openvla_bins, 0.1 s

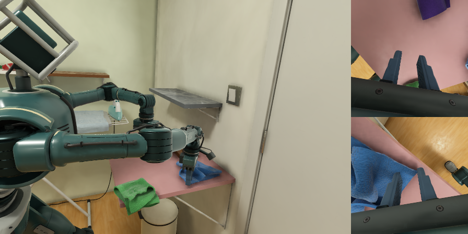R 57 266 840, -6 97 25, -24 23 -94, 28. L -141 131 942, -6 97 25, 96 13 -25, 28. Base. Camera 490, 7 -96 -26

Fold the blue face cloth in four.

128 128 128 127 139 131 64 128 128 128 128 128 128 65 128 128 128
